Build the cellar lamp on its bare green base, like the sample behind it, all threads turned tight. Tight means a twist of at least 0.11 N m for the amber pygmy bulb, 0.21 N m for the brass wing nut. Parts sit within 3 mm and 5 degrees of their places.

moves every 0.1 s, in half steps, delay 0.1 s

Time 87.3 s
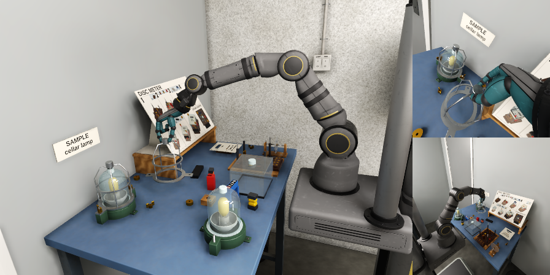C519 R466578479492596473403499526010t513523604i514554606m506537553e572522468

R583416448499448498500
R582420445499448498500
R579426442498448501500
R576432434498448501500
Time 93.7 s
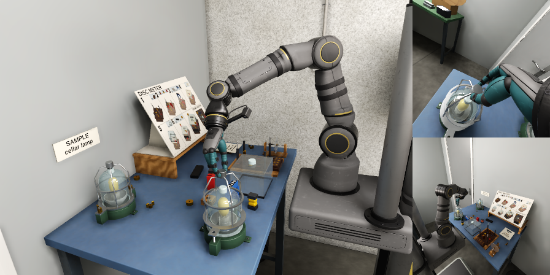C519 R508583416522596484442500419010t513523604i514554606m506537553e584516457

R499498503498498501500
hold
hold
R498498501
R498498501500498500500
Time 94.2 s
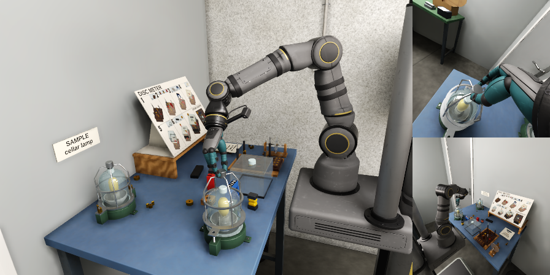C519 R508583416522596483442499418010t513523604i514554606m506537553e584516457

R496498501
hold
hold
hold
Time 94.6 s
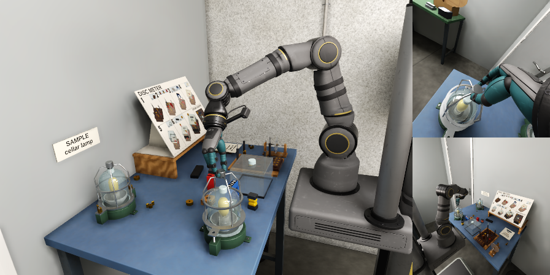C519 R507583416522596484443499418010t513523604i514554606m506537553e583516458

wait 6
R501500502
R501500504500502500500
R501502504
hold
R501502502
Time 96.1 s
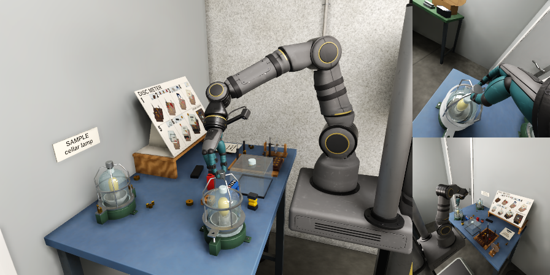C519 R507584417522596484442499419010t513523604i514554606m506537553e584516458

R501504502
R501504502
R501504502
R501504502
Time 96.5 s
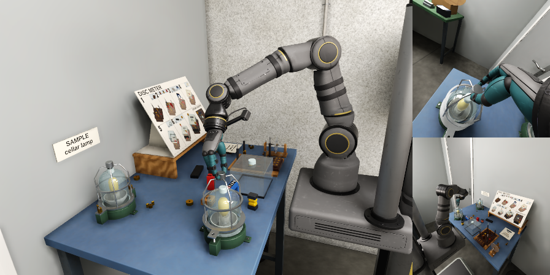C519 R508585417522596483442499419010t513523604i514554606m506537553e584516458

R499504503
R499506503
R499508503
R501512502
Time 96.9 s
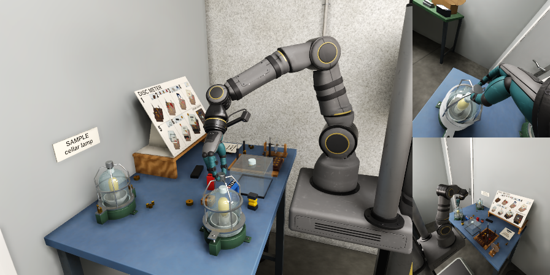C519 R507586417522596483442499419010t513523604i514554606m506537553e583516458

R501512502
R501512502
R501512502
R501512502
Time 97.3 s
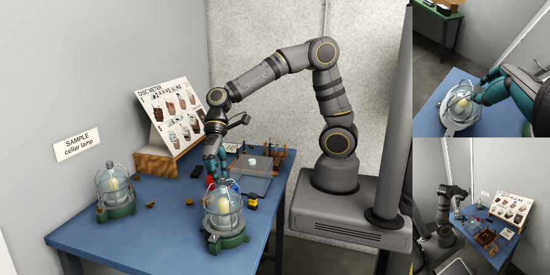C519 R507588417522596483442499419010t513523604i514554606m506537553e582516458

R501512502
hold
hold
hold
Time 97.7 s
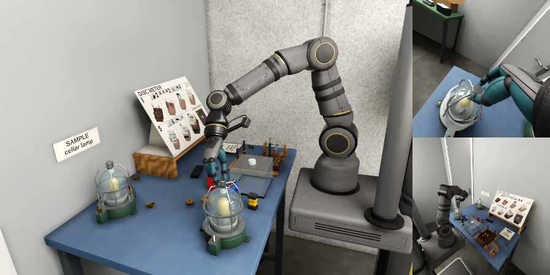C519 R508590417522596483442499419010t513523604i514554606m506537553e582517459

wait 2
R499502503t500506499i500493499
Rt500501500i500499500
Rt500499500i500501500
Rt500499500i500502500
Rt500498500i500502500
Rt500498500i500503500
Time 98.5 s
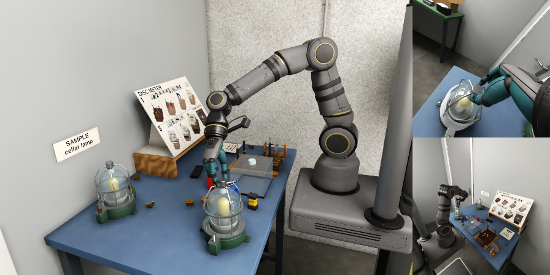C519 R507590417522596484442499419013t513521605i513556606m506537553e582517459

R500498500t500496500i501504500
Rt500497500i500504500m500500501
Rt500499500m500499505
Rm500500505
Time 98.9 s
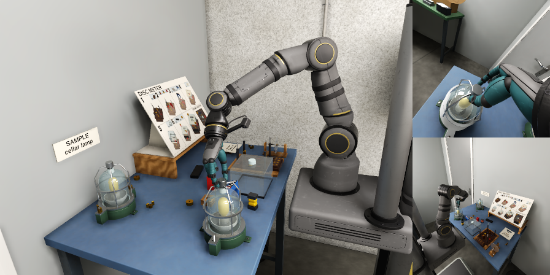C519 R507590417522596483442499419018t513518605i514561606m506537554e582517459

Rt499500500m500500505
Ri499500499m500500505
hold
hold
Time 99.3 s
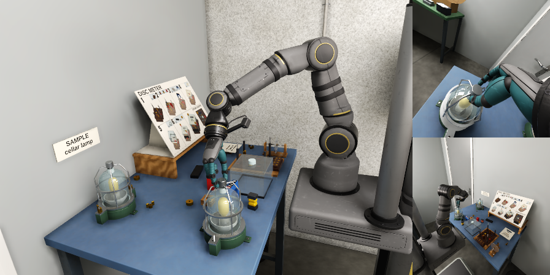C519 R507590417522596483442499419018t513518605i513561605m506537561e582517459

Rm500500501
hold
R499496503t500497500i500502500
R496478508t500495500i500505500
R493456515500504500500t500502500i500498500
R499440545504516499500t501506499i501496500
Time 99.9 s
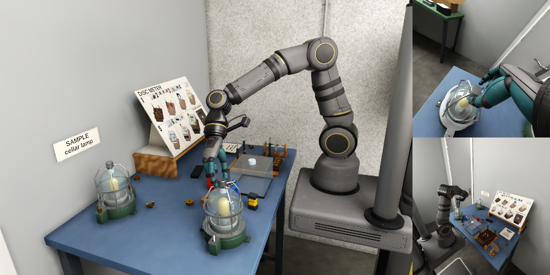C519 R507588417522596483441499419022t512515605i512564605m506537562e582516458

R508438576510532498500t500503500i500499500
R523444609516548496500t500501500i500499500
R532454629518560496500t500504499i500496499
R537460638519566495500t500501500i500499500
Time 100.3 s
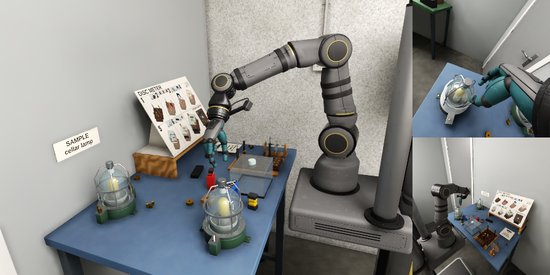C519 R509578432519597485425505434016t513520604i513560605m506537562e593514454

R540464641521568494500t500504499i500496499
R541468643521568494500t500498501i500501501
R540474645521568492500
R541482647519568489500
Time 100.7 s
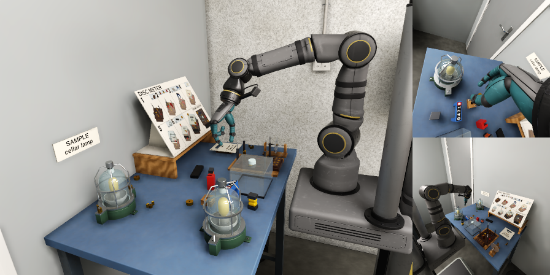C519 R515573454517598489406513467015t513520605i513559605m506537562e604514446

R539488650519568487500t500499500
R539494650519568487500e496502484
R539496650517570488500
R539498650517570489500
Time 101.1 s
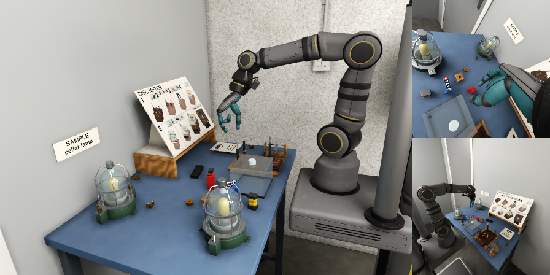C519 R522572478520598491402521506016t513519605i513560606m506537562e605514444

R539500650517570489500
R539502650518568491500
R539502650519568493500
R539502650518568496500
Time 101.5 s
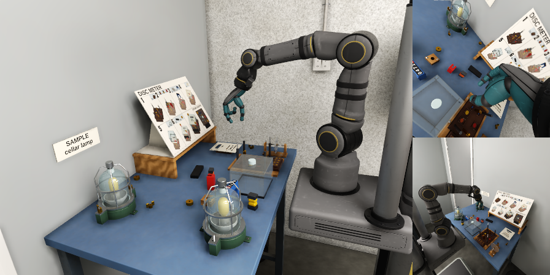C519 R528572501522597492413523544016t513519605i513560606m506537562e602514446

R539504650520570497500
R539512650520570497500
R539522648519572495500
R537540644519572493500
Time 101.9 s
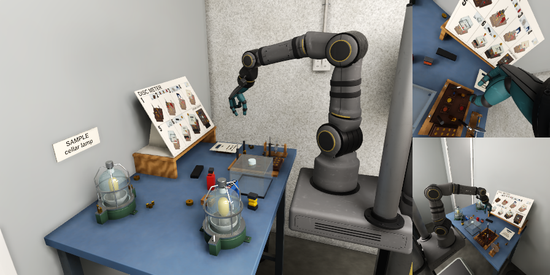C519 R535573525520598493437518576016t513519605i513560606m506537562e597514454

R535558638517574489500
R532576629517574488500
R528592619516574486500
R525604610514572484500
